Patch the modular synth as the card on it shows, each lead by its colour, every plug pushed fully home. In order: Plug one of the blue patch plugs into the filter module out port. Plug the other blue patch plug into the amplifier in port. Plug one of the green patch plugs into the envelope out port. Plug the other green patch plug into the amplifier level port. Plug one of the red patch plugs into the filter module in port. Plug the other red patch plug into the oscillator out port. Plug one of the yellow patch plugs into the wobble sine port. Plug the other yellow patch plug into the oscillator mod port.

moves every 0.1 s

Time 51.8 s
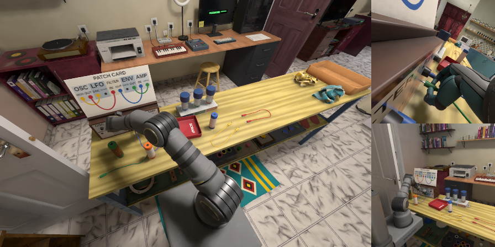C551 R444657372499592538593488533002t515528590i515547592m506538553e482583309

hold
hold
R499500502t501511494i502490494
R498500503t502515492i503487491
R497500504t502516491i503485490
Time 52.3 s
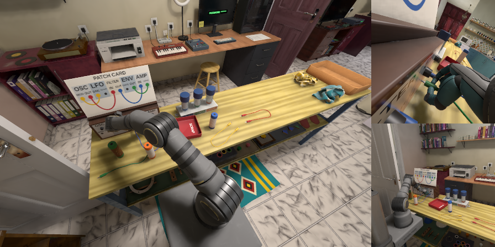C551 R443657372499592538593488533001t515529590i516547591m506538553e482583309

R497500506t502517490i503483488
R497500508t503518490
R497500509
R497500509
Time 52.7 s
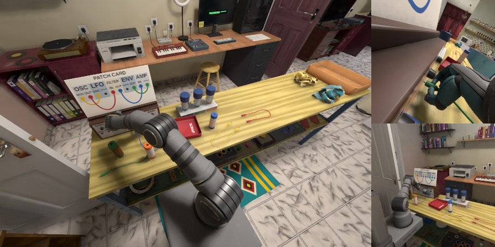C551 R442657374499592538594488533001t514529589i515547591m506538553e481585310

R497501510
R496501511
R496501510
hold
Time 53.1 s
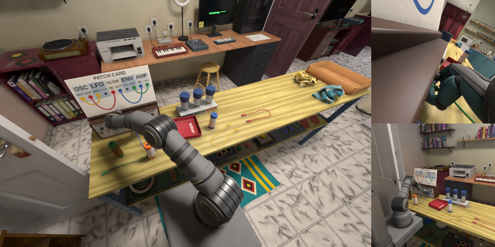C551 R442657376499592538594487533000t513530589i515547591m506538553e480587311

R497500507t503513493i503486491
R498499505t501505498i501494498
R500499502t500499500i500499500
R501499499t501498500i500501500
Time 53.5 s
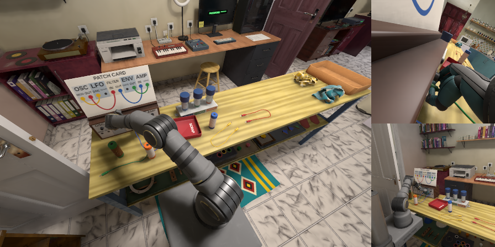C551 R442657376499592539594488533003t512528589i515549592m506538553e480587310

R502499496t501498500
R503493490t501498500i500501499
R503488485t500495501i499506499m500499501
R499483480t501496500i499506499m500499505
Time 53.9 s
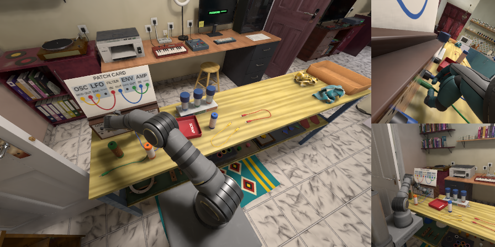C551 R443654371498592538593488533008t513524590i515553591m506538553e482583308

R495484479t501498501m500498506e503487493
R495489485i500501500m500499506e502493496
Rm499500505
R500499499
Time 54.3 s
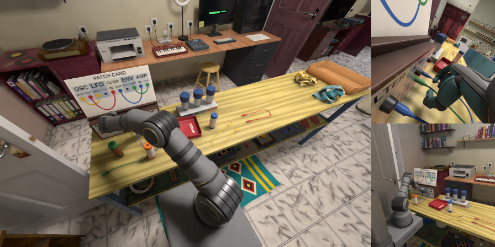C551 R441651366499592538593488533010t514523591i515555591m505536561e483579306

Rm500500502
hold
R501498499t501499500i500501501m500500501
R502492488500495501500
R502484476500488502500t500499500
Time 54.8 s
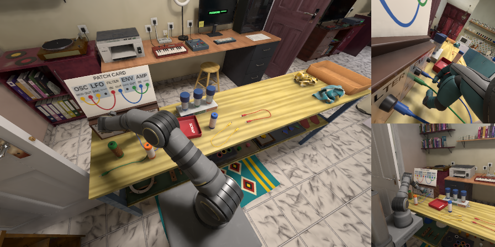C551 R441650365498592538593488535011t514523591i515556592m505536562e483578305

R501479466500480502500
R499479462500475502500
R496482459500473502500
R494485458499473502500
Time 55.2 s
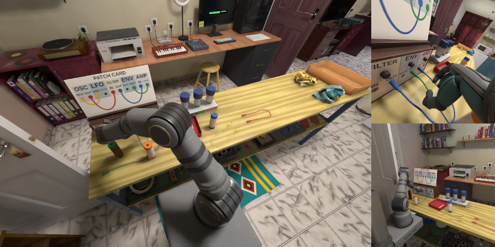C551 R440643351484592536579490560011t514523591i515556592m505536562e492563296

R491489458499473502500
R489492459498472502500
R486495459498472502500
R484498460498472502500
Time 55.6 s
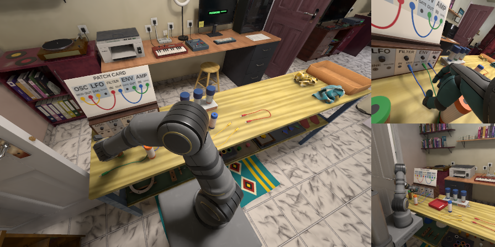C551 R435639335470592526553493584011t514522591i515556592m505536562e500554287

R482500461498472502500
R481503462498472501500
R479506463498472501500
R478509464498472502500
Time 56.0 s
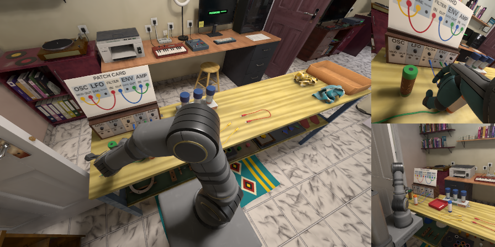C551 R427640320462592512519495598011t514522591i515556592m505536562e504552282

R476514467498472502500
R475519472497472501500
R474525480497473501500
R474530488497473501500e481513522
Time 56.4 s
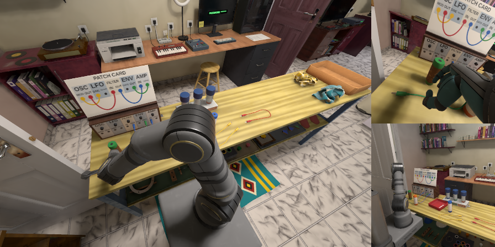C551 R418647308459591495484498599011t514522591i515556592m505536562e502553284

R477532497498475501500
R482530503498478501500
R490520505498486501500
hold
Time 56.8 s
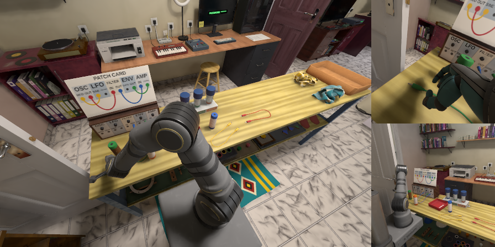C551 R411658307462591482457500590011t514522591i515556592m505536562e495559292

hold
R500499501500500500500
hold
hold
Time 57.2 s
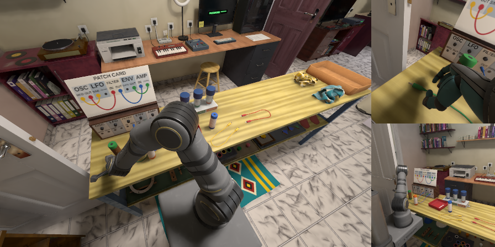C551 R410659307462591481456500590011t514522591i515556592m505536562e495559293

R493507500500499500500
R486515498
R483522497500498500500
R486522497
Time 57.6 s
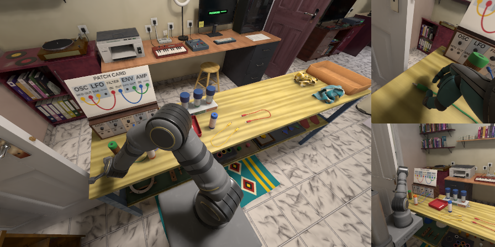C551 R406663307463591480454501589011t514522591i515556592m505536562e491563295

R491519498
R495514498
R498508499
hold
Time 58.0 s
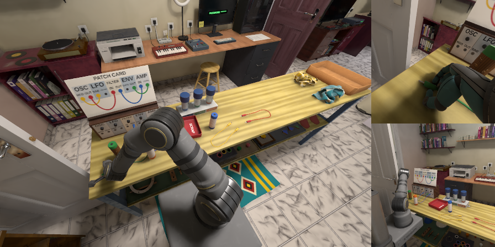C551 R403669306463591480454500589011t514523590i515556592m505536562e486568298

hold
Rt501503500i500497500
Rt500505500i500495500
hold
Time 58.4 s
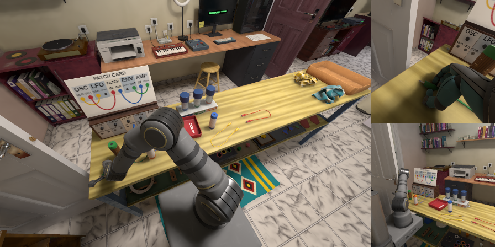C551 R403669306463591480454500589008t515524590i515554591m505536562e486568298

Ri500496500
Ri501496500
Ri501496501
Rt500502501i501496501
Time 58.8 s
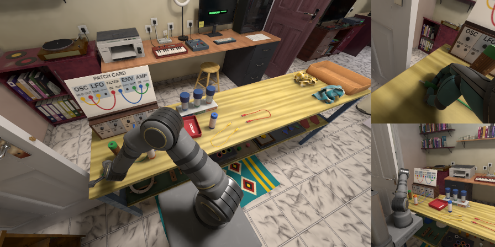C551 R403669306463591480454500589003t515527590i516549591m505536562e486568298

Rt500499500i500499500
Rt500503498i500497497m500500498
Rt501507496i501494495m500500497
Rt501508497i501493496
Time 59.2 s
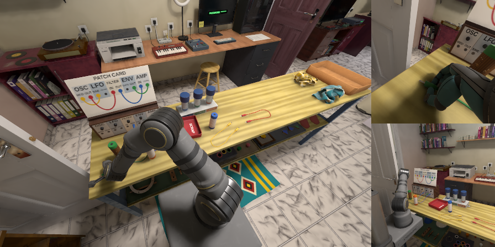C551 R403669306463591480454500589002t515528589i516548590m505536561e486568298

R501498501t500508497i501493497m500500497
R501495501
R501487501t500506498i501494498m500500497
R501478501t500504499i500497499
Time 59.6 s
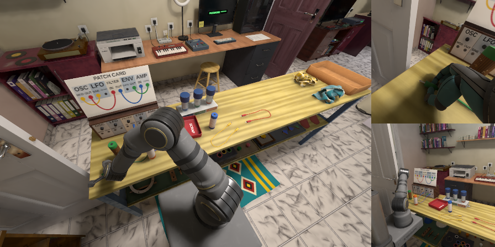C551 R403668306463591480454500589001t515528589i516548590m505537558e487567297

R501470501t500503499m500500497
R501469501
R501478501t501503499m500500498
R501489501m500501499
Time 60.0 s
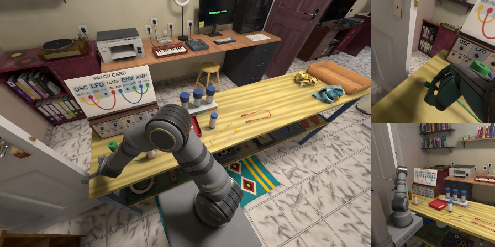C551 R403657306463591480454500589002t515528590i515548591m505537555e492561293

hold
hold
hold
R502484504t501505498i501495498m500500499
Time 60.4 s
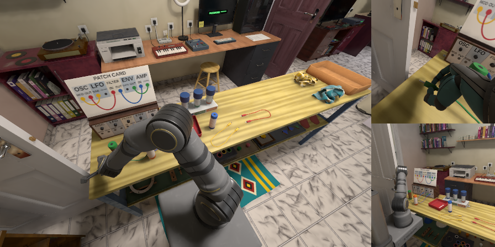C551 R403657306463591480454500589002t515528590i515548591m505537554e492561293

R503468507
R505451511500505500500t500506498i501494498
R505443512499511499500
R506439513498517499500
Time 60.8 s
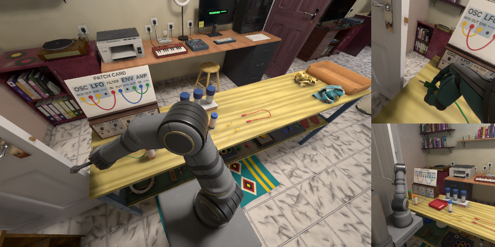C551 R405639310461591483462501592002t515528590i515547592m505537553e500555288

R507438514496519498500
R509440515496520498500t501508497i501493496
R512441518496519499500t502509496i502491495
R516445522496519499500t502511495i502490494
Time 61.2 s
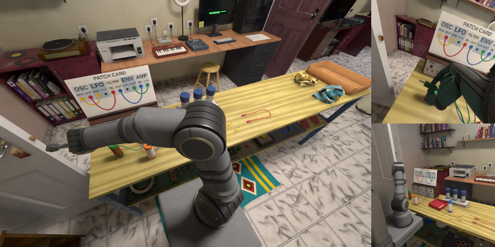C551 R408616316459591489486506599001t515528590i516547592m505537553e507551283

R521448528496520499500t501512494i502489493
R527455534497520499500t501513493i502488492
R532461538497520499500
R536469541497520500500t502512494i501489493
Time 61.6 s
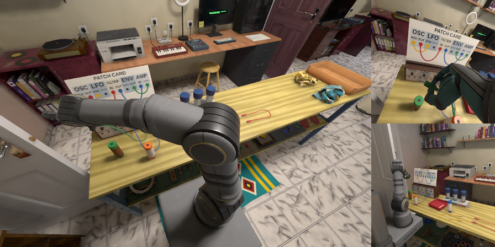C551 R418600328458591495512510599001t514529590i516547591m505537553e511549280

R538475543497520500500t502510495i502491495
R541482545497520500500t502509496i502492496
R542487546497520500500t501506497i499494497
R543495547497520501500
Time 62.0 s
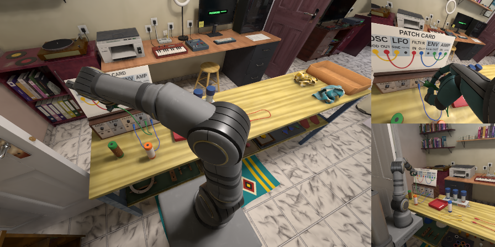C551 R433593345457590503536515592001t515528590i516547592m505537553e514549280

R543502546497520501500
R542514543497519501500
R540524539497519501500
R534537533497520501500
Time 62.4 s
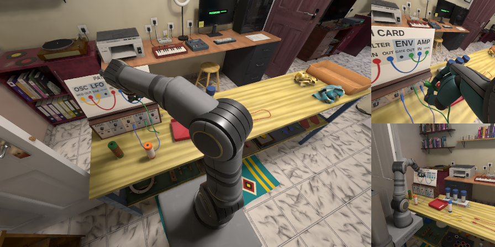C551 R448599361457590510558519580001t515528590i515547592m505537553e515549283

R528547526497520501500
R521556518497520502500
R517559512498520502500
R513561507498520502500t501507497
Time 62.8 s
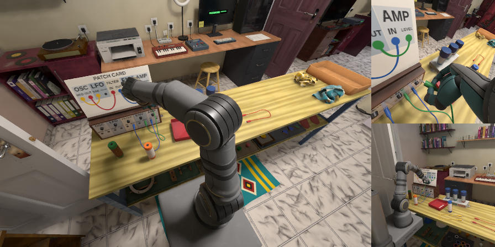C551 R456620367459589517576523561001t515528590i515547592m505537553e513551289

R511561506498519502500
R509562506498519503500t501506498i501494497
R508561507498519503500e484519529
R507557508498518502500
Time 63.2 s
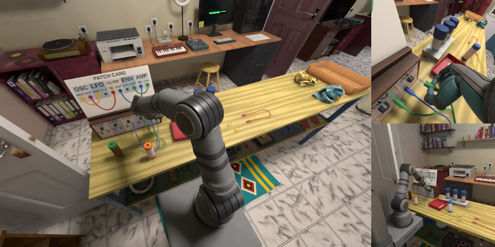C551 R459643370461589525587527540002t515528590i515547592m505537553e507556298

R504549510499516502500
R501538511499511502500
R499528510500506501500
R500515507
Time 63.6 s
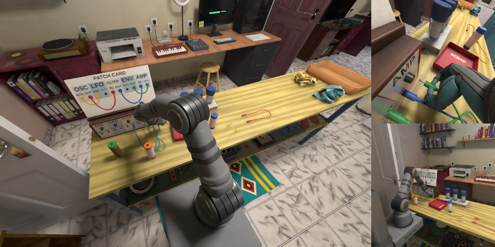C551 R460656373463588529591529528002t515528590i515547592m505537553e502564306

hold
R500500501
hold
hold
R500498504499497500500
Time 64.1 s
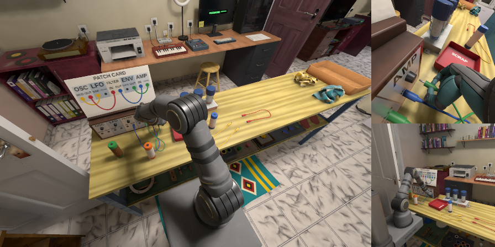C551 R460658374463588529591529528002t515528590i515547592m505537553e501565307

R500498507499495500500
R500498509499495500500
R499499507
R499500506
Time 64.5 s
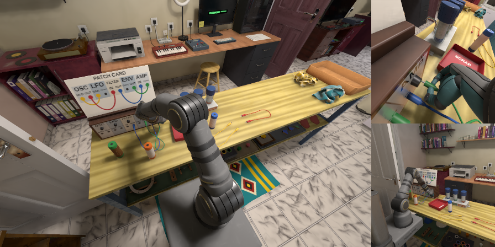C551 R459657377462589526590529533002t515528590i515547592m505537553e501565308

R498500505
hold
R500499502
hold
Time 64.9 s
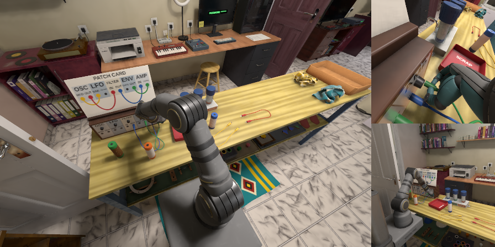C551 R459657378462589526590529533002t515528590i515547592m505537553e501566309

hold
R499499502t501508496i502492495
R498499503t501509496
R497500505t501510495i502491494
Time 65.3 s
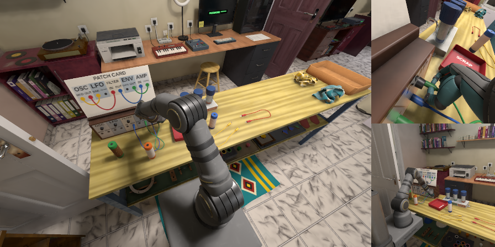C551 R458657378462589526590529532001t515529590i517547592m505537553e501566309

R497500506t501512494i501489493
R496500508t502513493i501487491
R496499508t502515492i501485489
R495500509t503516491i502483488
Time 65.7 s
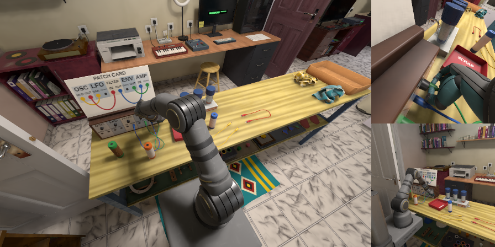C551 R457657380462589526590529532000t514529589i516548591m505537553e500568311

R495500510t504518490i503482488
R495501510
R496501509
Rt504517490
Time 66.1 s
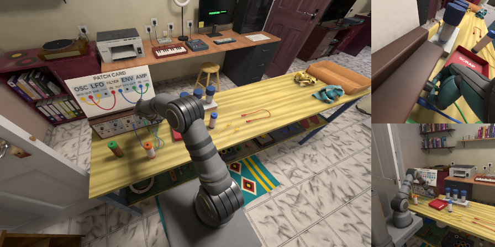C551 R457657382462589526590529532000t513530589i516548591m505537553e499569312

R497500507t503513493i503486492
R498499505t501505498i501495498
R500499502t501499500i501500500
R501499499t501498500i500501500
R502499496t501498500i500501500
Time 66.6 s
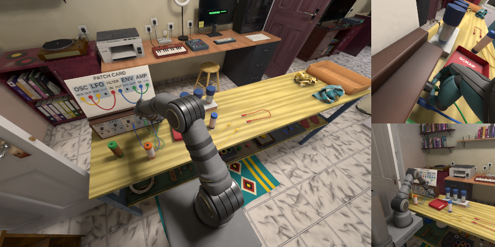C551 R457657381462588527590529533003t512528589i516550592m505537553e500568311

R505494491t501498500i500502499
R509489487t500496500i499505499m500500501
R511484485t501496501i499506500m500499505
R511484486t501498501i499504500m500499506
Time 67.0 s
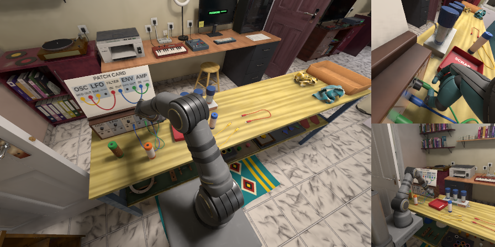C551 R460654377462588527590529533008t513525590i515554591m505537555e502564307

R507489490t501499501m500499506
Rm500500505
R501499499
Ri500499500
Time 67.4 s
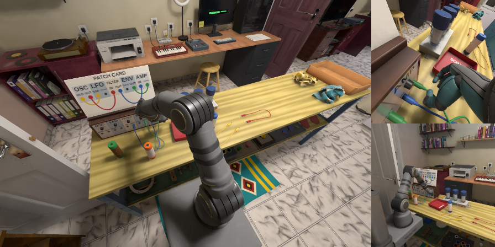C551 R461651374462589526590529533010t514524591i514556591m505536562e504561305

hold
R503498501t500498500i500501500
R513490503499498501500
R525480505497494501500
R539471508495490502500
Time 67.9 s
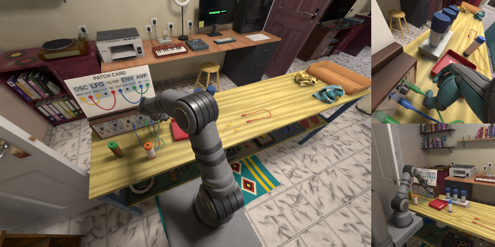C551 R465648375460589524589530535012t514522591i514557591m505536562e507559303

R549468510494487502500
R556471512494485502500
R558476512494484501500
R560483513494484500500
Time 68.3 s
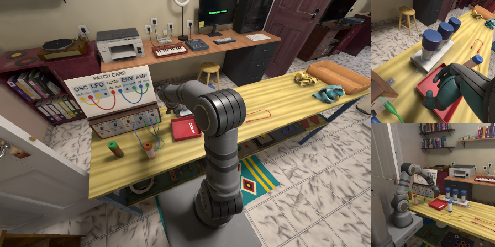C551 R484637379455589510580535548012t514522591i514557591m505536562e519553297

R561488513494484500500
R562493513495485499500e524500500
R563496512496485499500
R563499512497485498500
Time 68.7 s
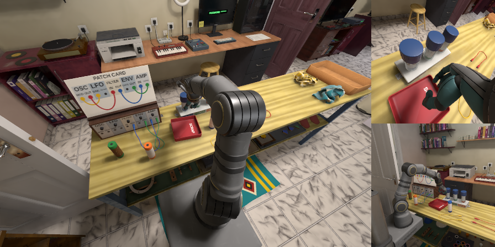C551 R507634383455589495570538560012t514522591i514557591m505536562e527552296

R562501512498485498500
R562502512500485498500
R562502512501485498500
R562502511503486498500
